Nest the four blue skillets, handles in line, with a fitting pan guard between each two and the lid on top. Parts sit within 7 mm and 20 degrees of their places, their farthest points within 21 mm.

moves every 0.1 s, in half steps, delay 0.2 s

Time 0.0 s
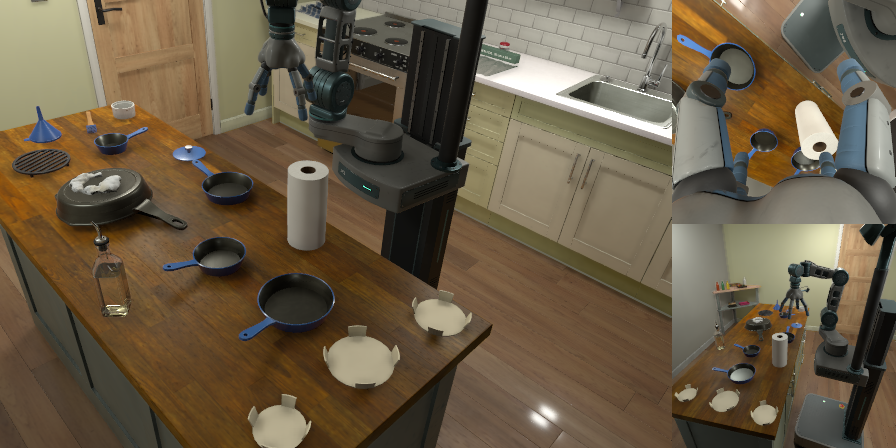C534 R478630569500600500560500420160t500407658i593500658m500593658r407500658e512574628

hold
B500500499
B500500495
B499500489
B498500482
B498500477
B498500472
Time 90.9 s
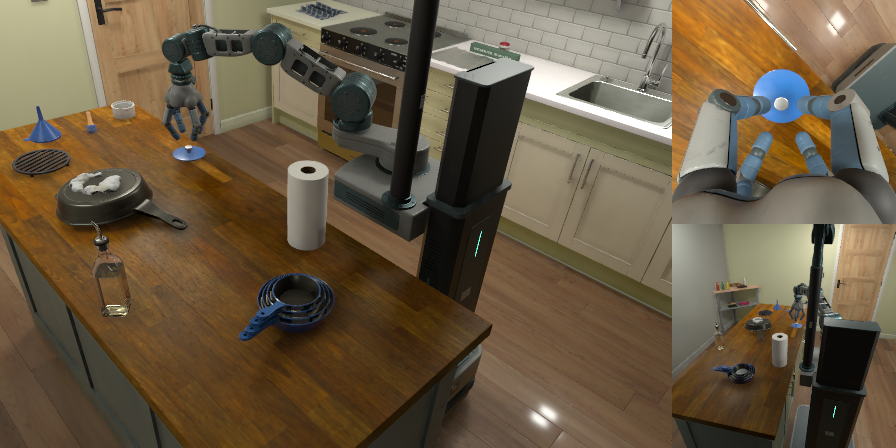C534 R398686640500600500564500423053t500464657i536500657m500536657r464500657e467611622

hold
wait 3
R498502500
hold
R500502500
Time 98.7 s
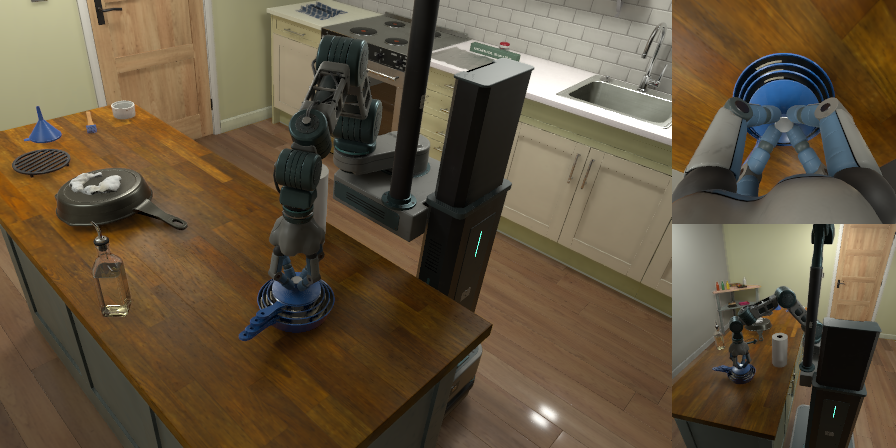C534 R493686466499600500564500423017t500482656i518500656m500518656r482500656e513589528

Ri466498476m501467477r532498478
R500498500t500510495i481499490m501482490r517499491
Rt500500499i501500500m500499500r501500500
Rt500498500i502500500m500502500r498500500
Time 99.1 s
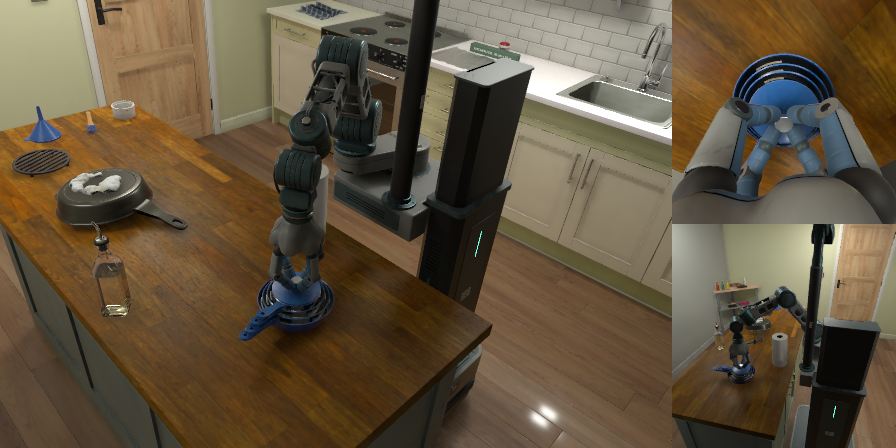C534 R493687466500600500564500423018t500482656i519500656m500518656r482500656e512590528

Rt500496500i504500500m500504500r496500500
R502498502t500490501i510500500m500510500r489500500
Rt500489501i510500500m500511500r488500500
Rt500493501r491500500
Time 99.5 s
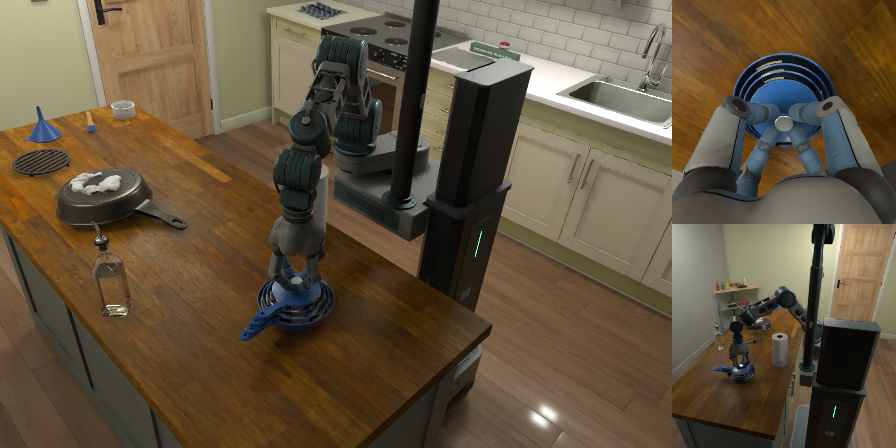C534 R493686466500600500564500423028t500476656i524500657m500523657r477500657e513590528

Rr496500500
Rt500499500
Rm500501501
R500492500r500500501
R500480500
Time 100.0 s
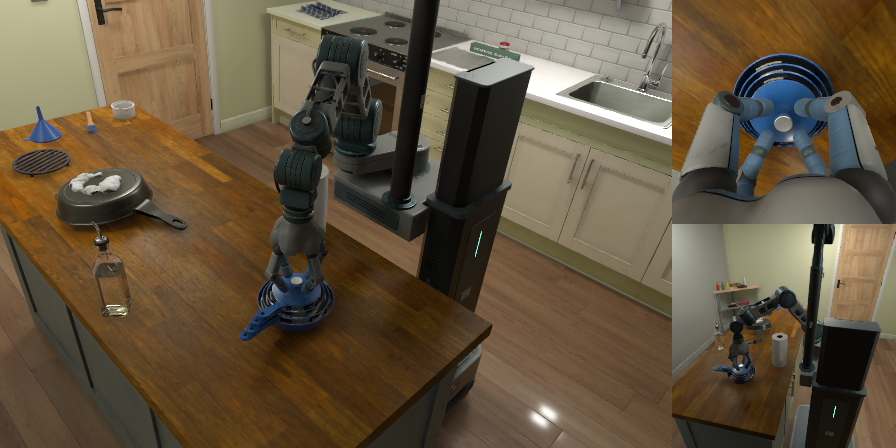C534 R493686466500600500564500423044t500468657i531500657m500532657r469500657e513590528

R503464506t500487500i513500500m500512500r487500500
R507450513t500477501i523500501m500522500r477500500
R516444530
R528448552t500489500i513500500
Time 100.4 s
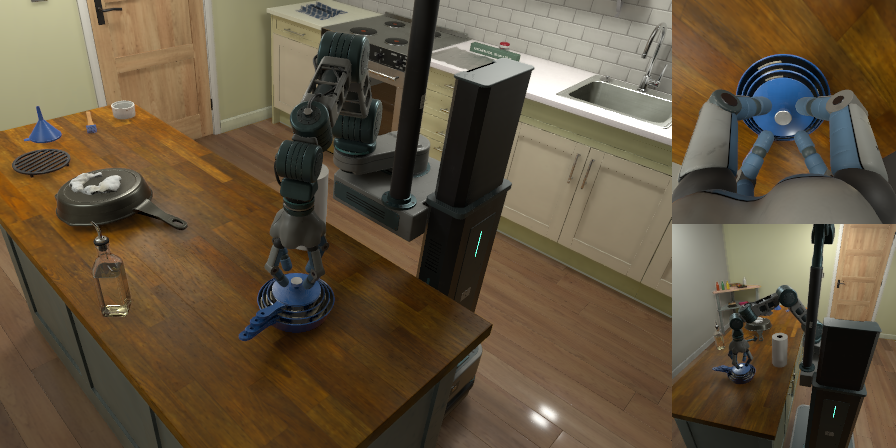C534 R493679467500600500564500423066t500457658i541500657m500542658r458500658e514587531

R538452568
R540454570
R532464559
R522476541
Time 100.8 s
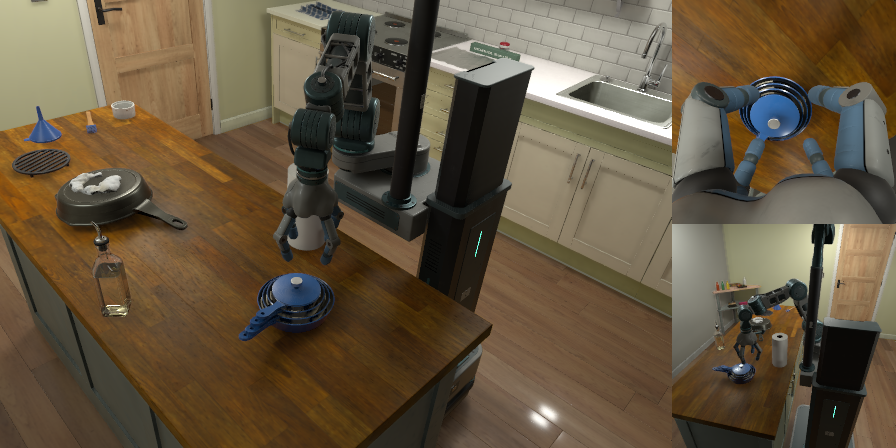C534 R501668480499600499564500423089t500446658i554500658m500554658r446500657e518579546

R512486522
R506494509
hold
hold
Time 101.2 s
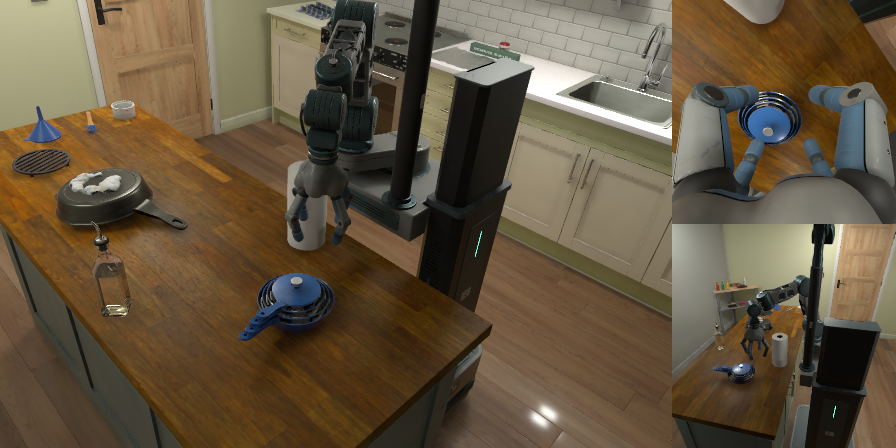C534 R504665486500600500564500423089t500446658i554500658m500554658r446500657e519576553

hold
hold
hold
hold
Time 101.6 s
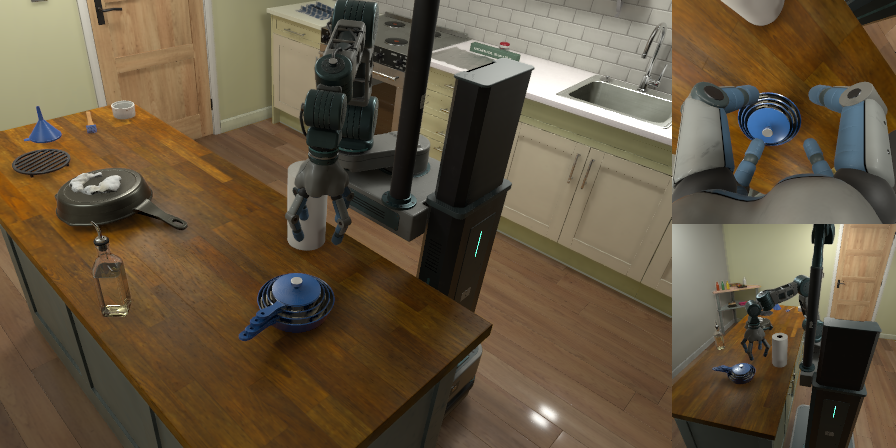C534 R504665486500600500564500423089t500446658i554500658m500554658r446500657e519577552

hold
hold
hold
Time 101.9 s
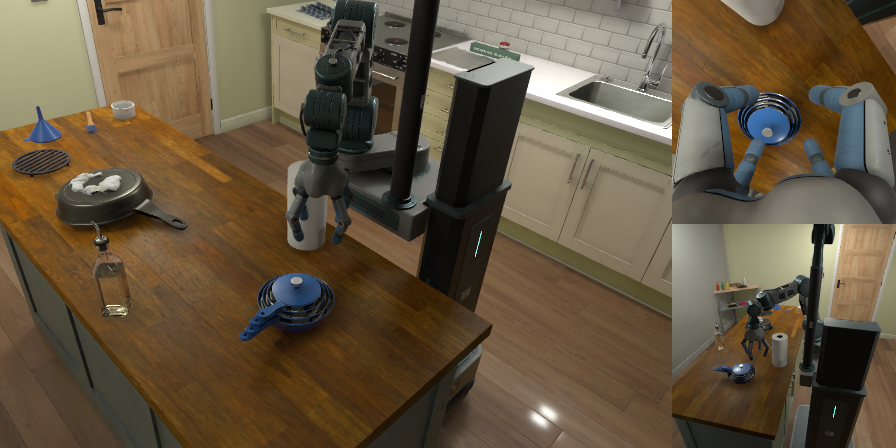C534 R504665486500600500564500423089t500446658i554500658m500554658r446500657e519577552

hold
R500500500
done
